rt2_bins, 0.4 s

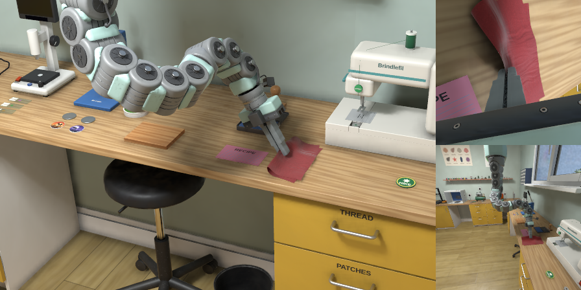R 457 280 29, 50 0 -87, 87 -1 50, 2. Camera 1068 -1290 996, -40 78 -49, 90 43 -5

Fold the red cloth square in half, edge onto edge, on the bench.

0 120 128 121 128 100 129 255
